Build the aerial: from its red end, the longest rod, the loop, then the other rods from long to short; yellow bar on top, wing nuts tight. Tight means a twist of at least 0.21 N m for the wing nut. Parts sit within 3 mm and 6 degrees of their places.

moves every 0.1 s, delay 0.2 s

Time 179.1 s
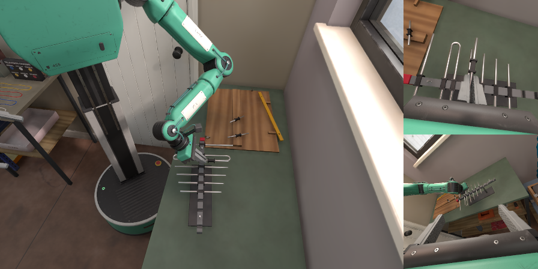C548 R387609343587547514492541409110e281635387 L506686376562579497495500400006e520630457

L486499451499499500500
L487501455
L490508467
L493515480
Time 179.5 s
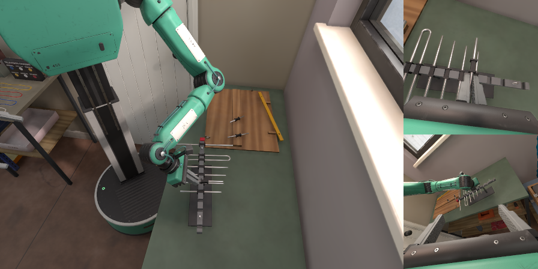C548 R387609343587547514492541409110e281635387 L499686353562578498497500400006e510634436

L498516492
L500513498
L500507502
L500502502
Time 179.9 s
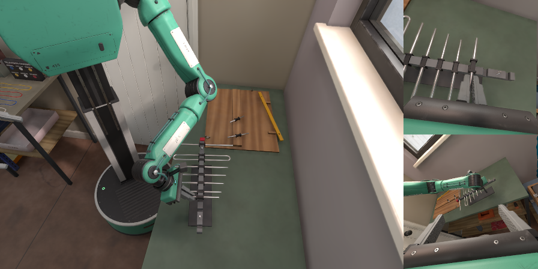C548 R387609342587547514492541409110e281635387 L496692343562578498497500400006e503635426

hold
hold
hold
hold
L501499503
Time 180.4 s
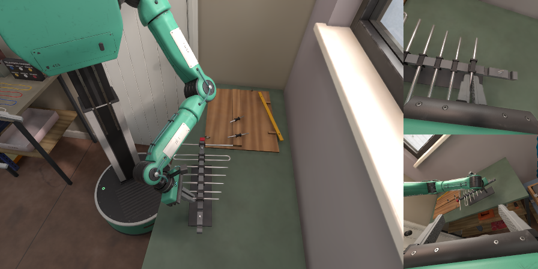C548 R387609343587547514492541409110e281635387 L496694343562579498497500400006e502635426

hold
hold
hold
L501502501500499500500
L501504501
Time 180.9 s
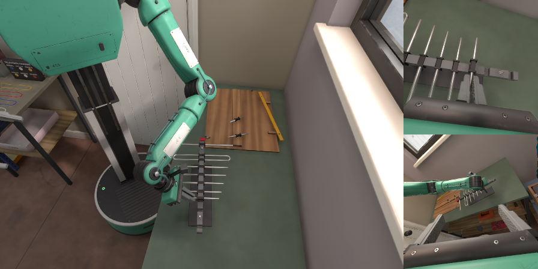C548 R387609343587547514492541409110e281635387 L496694343562579498497500400006e503635427

L500505502
L500506502500500501500
L500508501
L500507501
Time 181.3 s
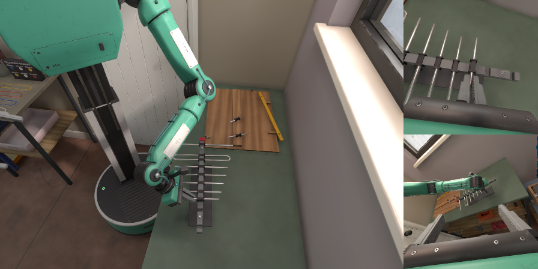C548 R387609343587547514492541409110e281635387 L496695343562579498497500400006e502635427

L501507502
L501505501
L500502501
hold
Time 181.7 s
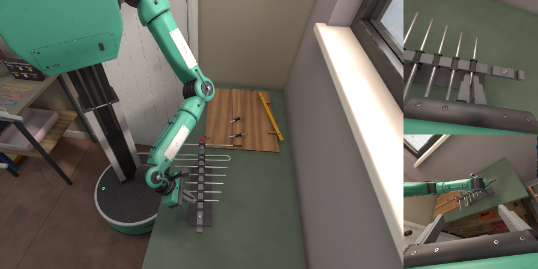C548 R387609343587547514492541409110e281635387 L496699343561579499497500400006e501636427

hold
L501500502500500500511
hold
hold
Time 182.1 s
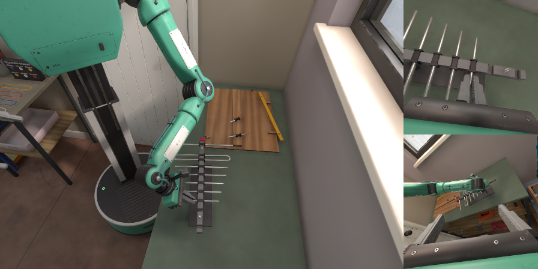C548 R387609343587547514492541409110e281635387 L496699343561579499497500400007e500636427

L500499501
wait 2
L499493501
L498486502
L497476505
L498469511500499500500
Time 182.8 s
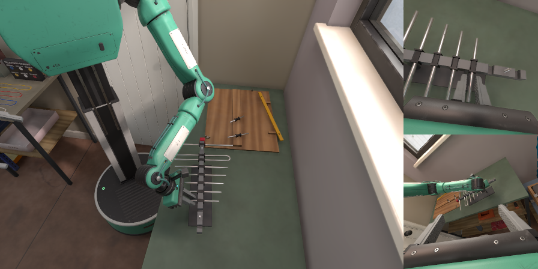C548 R387609343587547514492541409110e281635387 L496699343561579499497500400017e501636427

L507474526500498500500
L517484540500497500503e525495531
L522493548500496501500
L524498549500495501500
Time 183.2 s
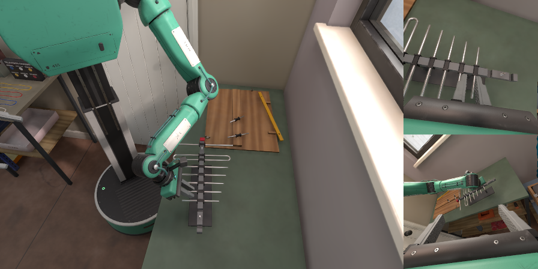C548 R386609342587547514493541409110e281635387 L496688348561579499499500400017e506635431

L524500550500495501500
L524499549500495501503
L523500548500495501500
L523500548500494500500
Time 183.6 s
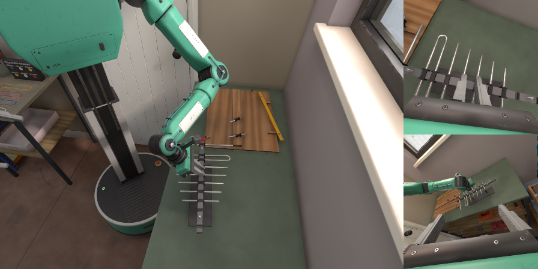C548 R387609343587547514492541409110e281635387 L506686369560580503505500400018e517632449

L524500549500494500500
L523500549500495501500
L523499549501495501500
L523499548501495501500
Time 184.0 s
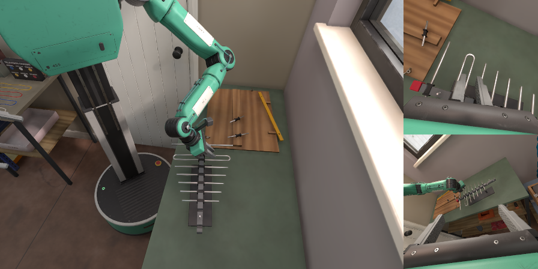C548 R387609343587547514492541409110e281635387 L516686387559580507512499401020e525626469

L523500547500495501500
L522502548500496501500
L522509547500496501500
L520518543500497500500
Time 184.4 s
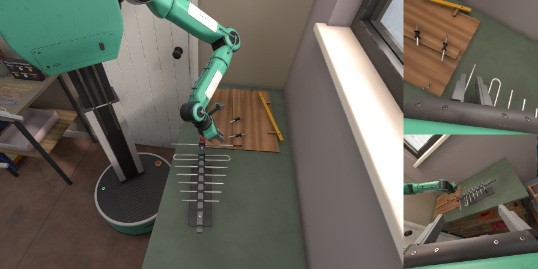C548 R387609343587547514492541409110e281635387 L528686411557581512521500402020e531616487

L517529536
L513538530
L509538522
L507534516
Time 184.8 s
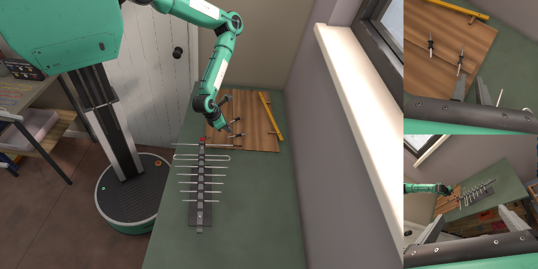C548 R387609343587547514492541409110e281635387 L538694429556582514525500403020e533606500

L504524511
L502514507
hold
L499501501
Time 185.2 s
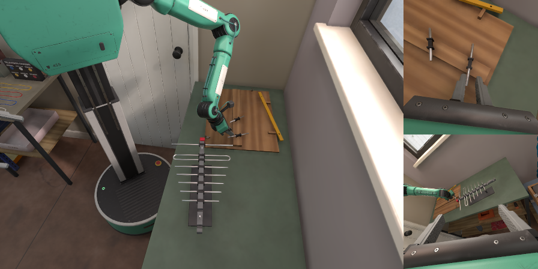C548 R387609343587547514492541409110e281635387 L541709437556582514525500403020e530609501

hold
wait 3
L498499500
hold
hold
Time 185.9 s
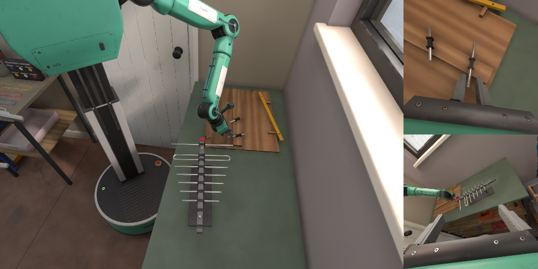C548 R387609343587547514492541409110e281635387 L542711438556582514525500403020e530609501

hold
L502503502
L505508503
L506512503
L507514503
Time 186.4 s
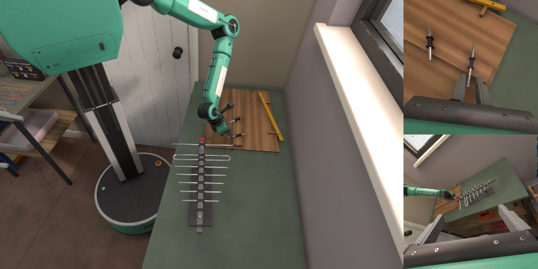C548 R387609343587547514492541409110e281635387 L542711438556582514525500403020e530610501

L506512503
L503509502
L501505501
hold
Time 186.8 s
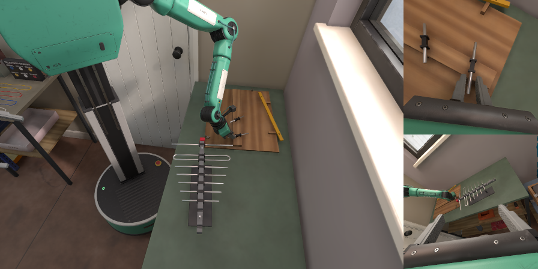C548 R387609343587547514492541409110e281635387 L545717439556582514525500403020e528612500

hold
L499499501500500500480
hold
hold
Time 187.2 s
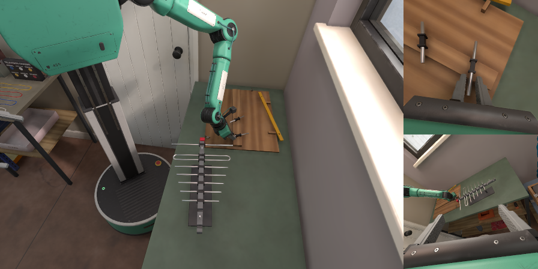C548 R387609343587547514492541409110e281635387 L545719439556582514524500403020e528613500

hold
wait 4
L500494500
L499486500
L499473499
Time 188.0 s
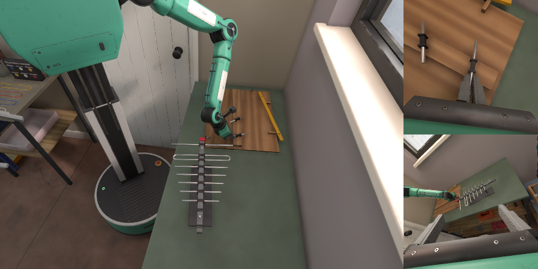C548 R387609343587547514492541409110e281635387 L545719439556582514524500403006e528613500

L497462497
L495454491
L492451483
L487456473500500500500
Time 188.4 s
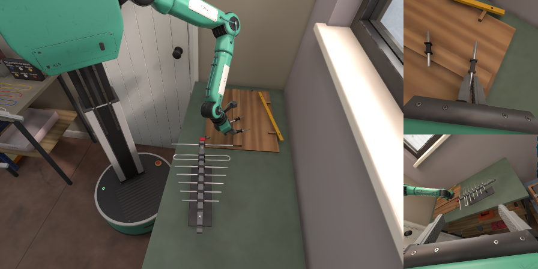C548 R387609343587547514492541409110e281635387 L545708438556582514524500403006e531606502

L483465464500502500500
L480475456500503500500
L478484452500504500500
L477492450500504500500e494530461
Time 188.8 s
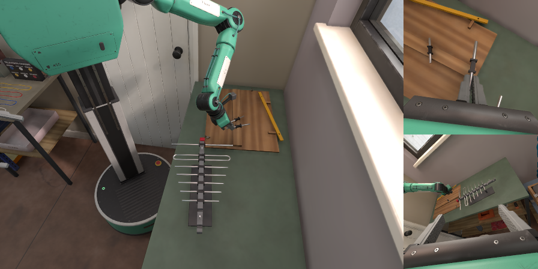C548 R387609343587547514492541409110e281635387 L539689427556582513523500403006e534604499

L477497450500504499500
L477499450499504499500
L476500451499505500500
L476500450499505500500
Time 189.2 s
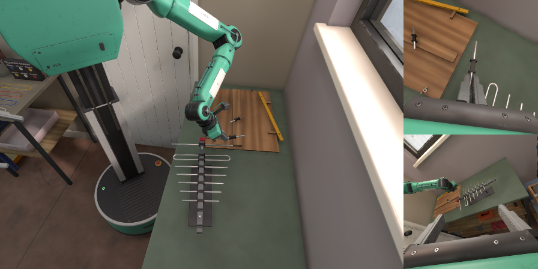C548 R387609343587547514492541409110e281636387 L529685405556582511517501402006e531617483

L477499451500505500500
L477499451500505500500
L477499450499504500500
L476499450499504500500
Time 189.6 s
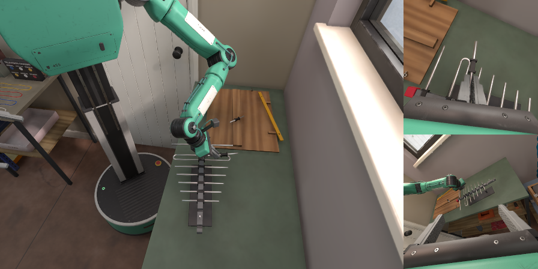C548 R387609343587547514492541409110e281636387 L519685383557582506510500401006e524627464

L477499451500504500500
L477499451500505500500
L477499451499504500500
L478499453499503500500
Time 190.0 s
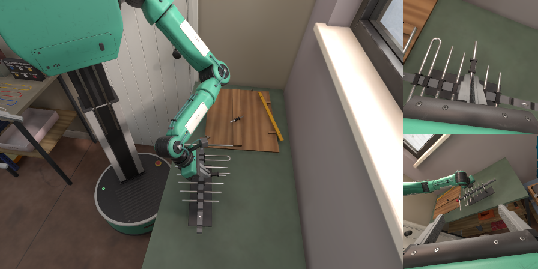C548 R387609343587547514492541409110e281636387 L508685360557582503504501400006e515632443

L480501457499503500500
L485508468
L490515481500502500500
L496517493
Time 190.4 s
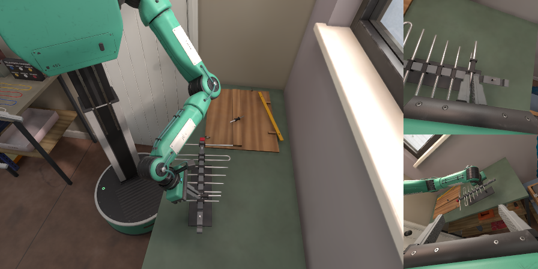C548 R387609342587547514492541409110e281636387 L498686339558582500499500400006e505632424

L500513499
L501507502499500501500
L500502502
hold
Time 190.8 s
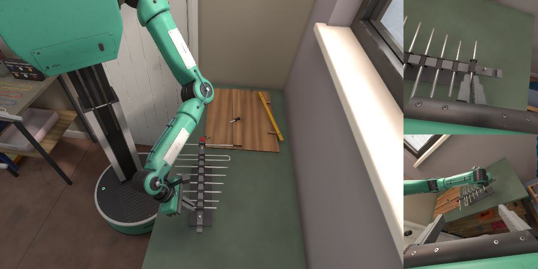C548 R387609343587547514492541409110e281636387 L495692333558582499497501400006e500633419

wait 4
L501499502
hold
hold
hold
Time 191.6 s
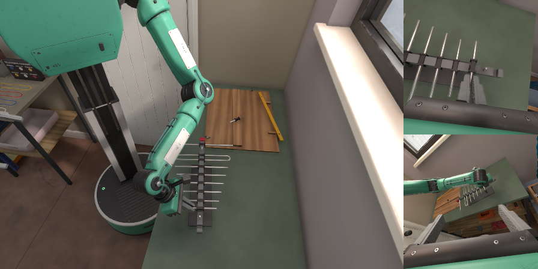C548 R387609343587547514492541409110e281636387 L496693334557582498497500400006e500633420

L500502502
L500504502
L500505502
L500506501501500499500
L500507501
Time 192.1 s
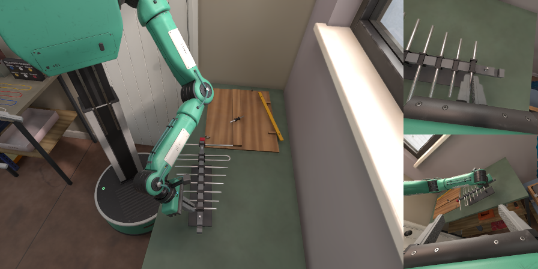C548 R387609343587547514492541409110e281636387 L495694334557582498497500400006e499633420

L500507501500500500500
L500506502
L500504501
hold
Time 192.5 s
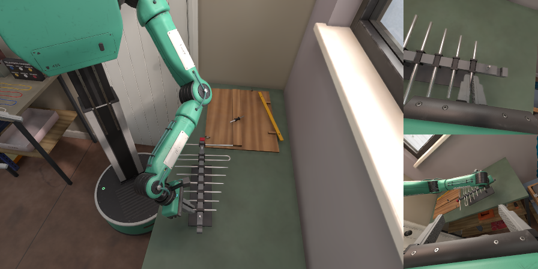C548 R387609342587547514492541409110e281636387 L495698334558582499497501400006e498634419

hold
hold
L501500502500500500511
hold
hold
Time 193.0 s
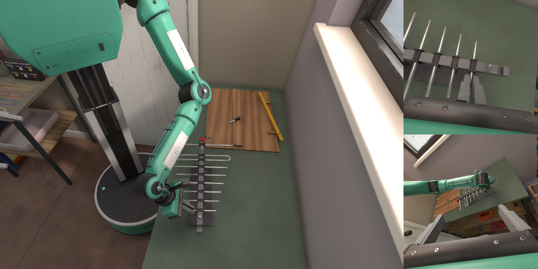C548 R387609343587547514492541409110e281636387 L495699334558582499497501400006e497634419

hold
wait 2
L499493501
L498486502
L497476506
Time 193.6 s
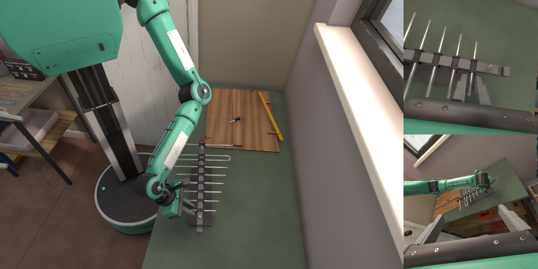C548 R387609343587547514492541409110e281636387 L495699334558582499497501400017e497634419

L498469513
L506475529500497500500
L515487545500495500500
L519495552500494500500
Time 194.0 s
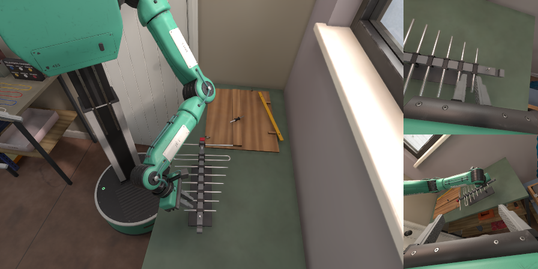C548 R387609342587547514493541409110e281636387 L495688338558582499498501400017e501633421

L520499553500494499503
L520500553500493499500
L520500553501493499500
L520500552501493499500
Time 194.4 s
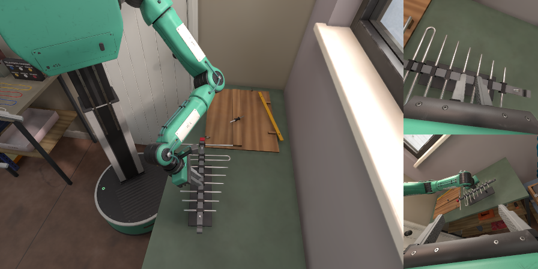C548 R387609343587547514493541409110e281636387 L503686360558581504506500400020e511634438

L519500552500492499500
L519499552500492500500
L520499553501492500500
L520500553501492499500
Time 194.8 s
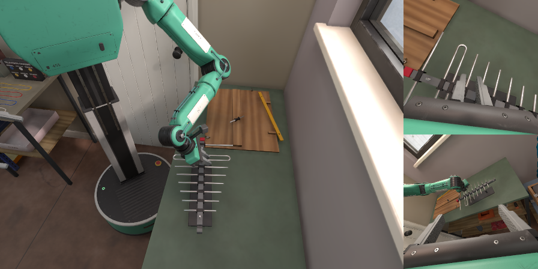C548 R387609343587547514492541409110e281636387 L512686382558581511518500402020e519632458

L519500552500492499500
L519499551500492499500
L518500551500492499500
L519502551501492499500
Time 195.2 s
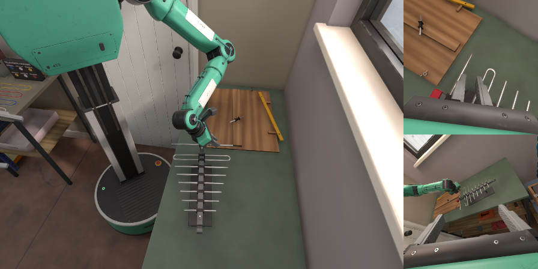C548 R387609343587547514492541409110e281636387 L521686405557580518529500404020e525625477

L519505552501493499500
L518510550500493500500
L517516549500493500500
L516521546500493499500
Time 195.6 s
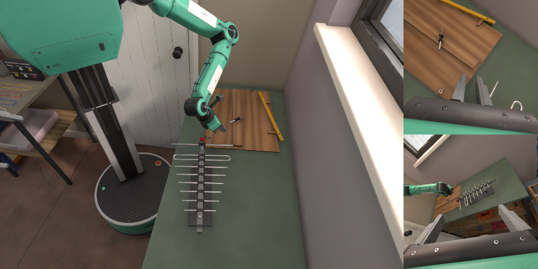C548 R387609343587547514492541409110e281636387 L530688427556579524540500408020e529615494

L515525545500494499500
L515528543500495500500
L515529541500496500500
L513527537
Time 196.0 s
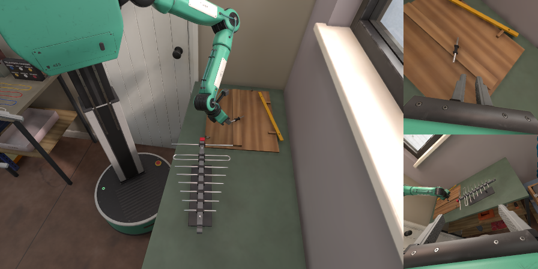C548 R387609343587547514492541409110e281636387 L538698447554579530549500413020e530605505

L510522531
L507515522
L504509514
hold
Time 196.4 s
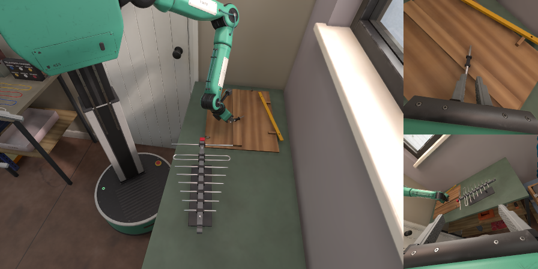C548 R387609343587547514492541409110e281636386 L544709462553579531551500414020e530602510

L499500502
hold
hold
L499499500
hold
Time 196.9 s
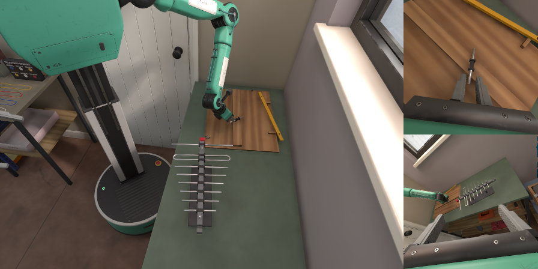C548 R387609343587547514492541409110e281636386 L545711465553579531551500414020e529601511

L498499499
hold
hold
L499500500
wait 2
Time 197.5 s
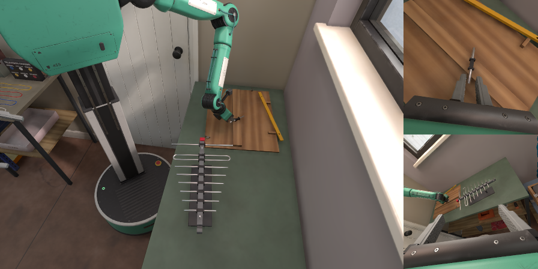C548 R387609343587547514492541409110e281636386 L545711464553579531551500414020e529602511

L502503502
L504507504
L505511505
L505513505501500500500e499506495
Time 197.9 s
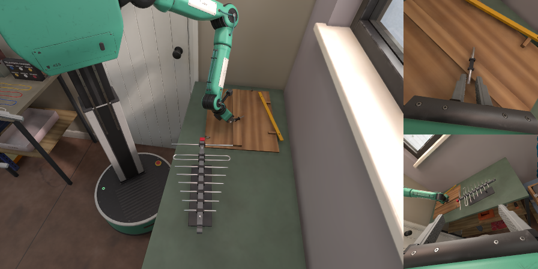C548 R387609343587547514492541409110e281636386 L545713464553579531551500414020e529602511

L504512503
L503508502
L500505502
hold
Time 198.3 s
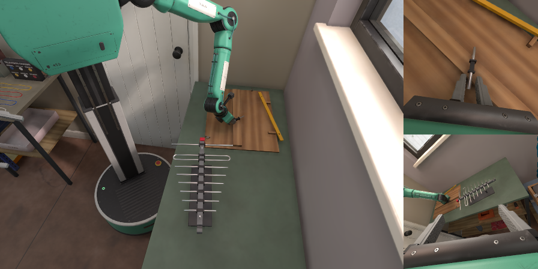C548 R387609343587547514492541409110e281635387 L548718466553579532551500414020e528605510

L499500501500500500480
hold
hold
L499500501
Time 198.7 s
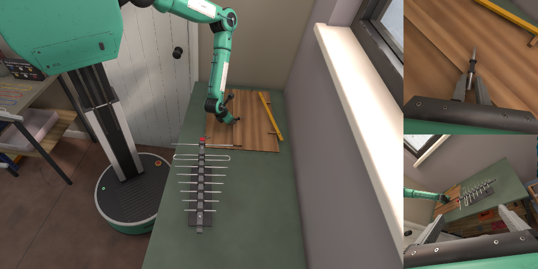C548 R387609343587547514492541409110e281635387 L548718466553579532551500414018e528605509

hold
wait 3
L499495501
L499487500
L498474496
